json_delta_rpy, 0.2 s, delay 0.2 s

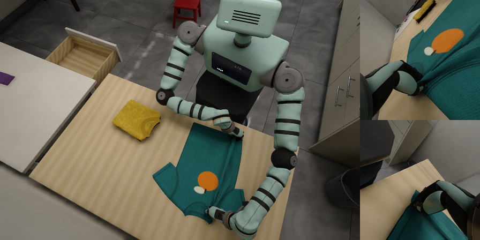R 271 169 13, 0 0 -100, -25 97 0, 0, tips 14 37 102, 18 49 105, 5 47 104. L 635 263 13, 0 -1 -100, -26 97 -1, 0, tips 14 -35 102, 17 -49 105, 4 -47 104. Base. Camera 739 179 995, -36 -27 -89, -57 82 -2

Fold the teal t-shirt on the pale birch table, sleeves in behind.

{"right": {"position": {"x": -1.8, "y": -2.0, "z": 14.9}, "rotation": {"roll": 0.7, "pitch": 0.1, "yaw": 0.7}}, "left": {"position": {"x": -2.6, "y": 2.8, "z": 15.4}, "rotation": {"roll": -0.9, "pitch": -0.2, "yaw": 1.0}, "middle": {"middle_x": -0.2, "middle_y": 1.2, "middle_z": 0.0}}}
